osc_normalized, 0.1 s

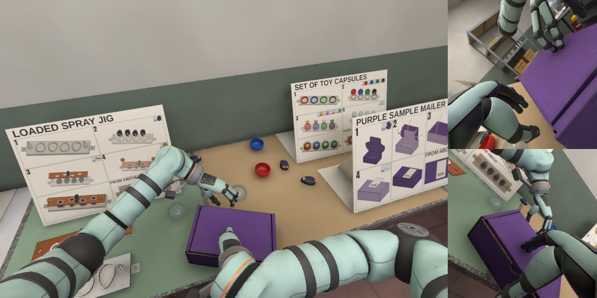R 319 42 889, 4 0 -100, 97 23 4, 79, tips 13 -7 104, 18 84 106, 3 87 105. L 484 74 858, -3 -34 -94, 9 93 -35, 33, tips 13 -17 105, 18 -62 105, 3 -62 105. Base. Camera 129 14 1407, 73 12 -67, 15 -99 -1

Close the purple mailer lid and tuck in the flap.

[-0.001, -0.006, -0.013, 0.000, 0.000, 0.000, -0.94, 0.000, 0.000, 0.000, 0.000, 0.000, 0.000, 0.000, 0.000, 0.000, 0.000, 0.000, 0.000, 0.000, 0.000, 0.000, 0.19, 0.000, 0.000, 0.000, 0.000, 0.000, 0.000, 0.000, 0.000, 0.000, 0.000, 0.000, 0.000]
